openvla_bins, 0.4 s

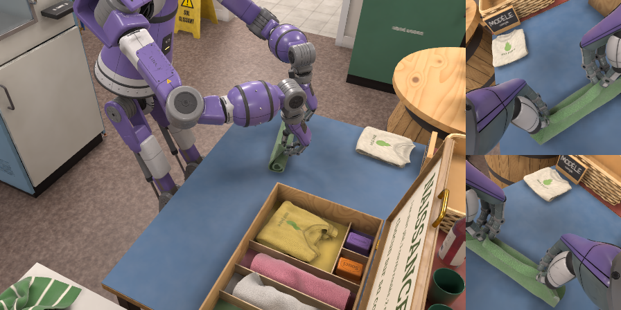R 166 -29 1300, -43 50 75, 87 45 20, 1, tips 17 41 123, 21 57 125, 4 57 125, -12 51 122. L 202 -120 1401, -49 65 59, -83 -55 -8, 0, tips 15 -43 123, 22 -57 125, 4 -55 125, -12 -52 120. Base. Camera 1699, 0 -75 -66

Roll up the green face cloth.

129 128 128 128 129 127 0 126 116 133 128 136 131 128 133 130 128 133 128 129 128 128 128 129 127 0 126 141 133 128 120 132 128 123 130 128 124 129 128 128 128
